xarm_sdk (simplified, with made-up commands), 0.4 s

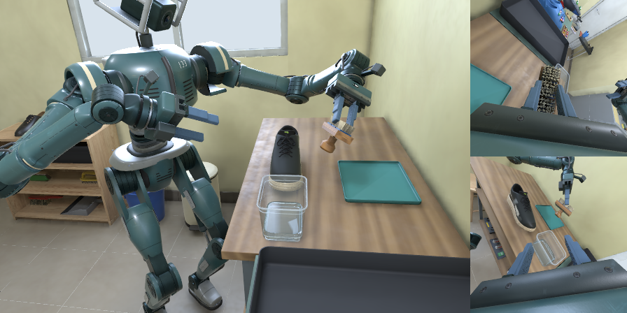R 452 -93 259, 23 87 -43, 71 15 69, 62. L 580 235 215, 38 -75 -54, -53 -65 54, 29. Base. Camera 1065 -482 517, -72 55 -42, 63 77 -7
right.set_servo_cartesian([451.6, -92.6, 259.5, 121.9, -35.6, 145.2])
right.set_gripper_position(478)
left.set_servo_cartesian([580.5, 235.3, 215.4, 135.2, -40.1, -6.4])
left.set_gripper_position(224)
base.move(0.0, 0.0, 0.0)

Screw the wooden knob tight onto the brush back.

right.set_servo_cartesian([449.2, -76.2, 266.4, 109.0, -26.8, 162.3])
left.set_servo_cartesian([551.9, 174.1, 249.2, 119.2, -31.7, 10.6])
left.set_gripper_position(0)
base.move(0.1, 0.1, 0.0)
